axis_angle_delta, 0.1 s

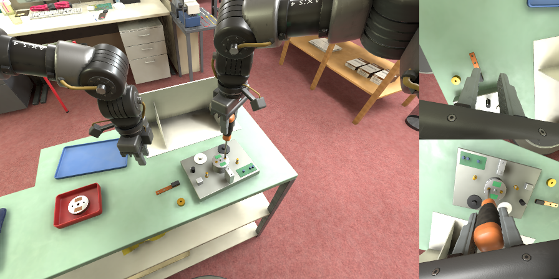R 545 -37 230, 0 0 -100, -83 56 0, 29. L 482 214 153, 0 0 -100, 100 0 0, 26. Base. Camera 128 3 649, 66 2 -76, 3 -100 0

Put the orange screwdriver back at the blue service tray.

right position: 0.0 0.0 0.6; rotation: 0.00 0.02 -1.00 1.8; gripper: 0.0
left position: 0.0 0.0 0.0
base: 0.0 0.0 0.0
